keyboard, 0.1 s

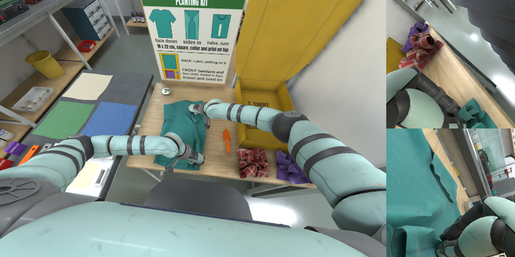R -3 610 468, -4 92 39, -91 -20 37, 0, tips 11 32 106, 16 45 106, 3 45 106. L 13 612 170, 2 100 0, -100 2 8, 1, tips 11 -29 105, 16 -43 106, 3 -42 107. Base. Head 7 55. Camera 1416, -1 86 51, 100 1 0

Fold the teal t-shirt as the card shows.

R> a3 r1 w1 L> d1 x1
